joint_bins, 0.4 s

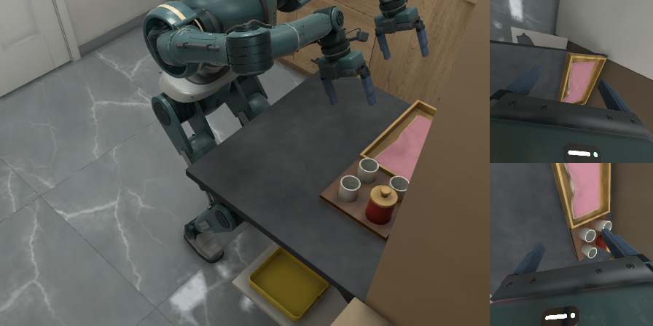R joints 115 8 -102 111 -99 80 14, 417 37 160, 50 0 -86, 86 0 50, 109. L joints 98 81 -86 135 75 -80 -35, 411 302 160, 51 0 -86, 86 1 51, 110. Torso joints 312. Base. Camera 889 -865 1001, -46 49 -74, 73 68 0

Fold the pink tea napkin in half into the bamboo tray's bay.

done
